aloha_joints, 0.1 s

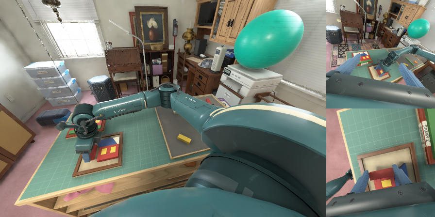R joints 77 22 -87 91 -105 71 9, 492 3 918, 14 26 -96, 87 -49 0, 66. L joints 49 40 -1 111 -83 86 -10, 466 192 1246, 42 -85 -33, -88 -46 8, 110. Torso joints 420. Base. Head -43 39. Camera 92 -59 1359, 57 -53 -63, -68 -73 0
[0.859, 0.698, -0.012, 1.942, -1.455, 1.493, -0.180, 1.00, 1.345, 0.378, -1.521, 1.591, -1.826, 1.246, 0.160, 0.60, 0.420, 0.000, 0.000, 0.000, -0.752, 0.679]

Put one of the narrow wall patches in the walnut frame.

[0.856, 0.698, -0.011, 1.943, -1.456, 1.493, -0.181, 1.00, 1.338, 0.386, -1.549, 1.597, -1.838, 1.207, 0.167, 0.51, 0.421, 0.000, 0.000, 0.000, -0.751, 0.680]
